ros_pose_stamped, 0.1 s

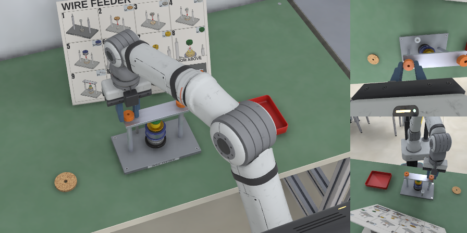R 616 40 1014, 0 0 -100, -25 -97 0, 29. Camera -191 506 2099, 52 -39 -76, -59 -81 2
pose: {position: {x: 0.6162, y: 0.0400, z: 1.0143}, orientation: {x: 0.992, y: -0.128, z: -0.002, w: 0.000}}
gripper: {position: 0.0286}

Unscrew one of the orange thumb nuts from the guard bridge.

pose: {position: {x: 0.6183, y: 0.0400, z: 1.0151}, orientation: {x: 0.990, y: 0.142, z: -0.002, w: 0.001}}
gripper: {position: 0.0185}
